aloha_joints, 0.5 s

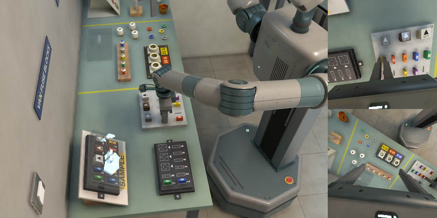R joints -3 116 18 103 119 -97 19, 437 -540 299, 0 0 -100, 0 100 0, 128. L joints 109 -2 -118 87 -68 65 58, 571 -102 36, 0 0 -100, -35 -94 0, 8. Torso joints 641. Camera 968 679 1174, -29 -57 -77, -89 46 -1
[1.900, -0.030, -2.052, 1.519, -1.178, 1.127, 1.017, 0.06, -0.045, 2.024, 0.311, 1.792, 2.072, -1.700, 0.336, 1.00, 0.641]

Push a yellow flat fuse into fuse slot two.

[1.978, 0.028, -1.998, 1.539, -1.120, 1.206, 0.976, 0.00, -0.045, 2.024, 0.311, 1.793, 2.073, -1.700, 0.337, 1.00, 0.641]
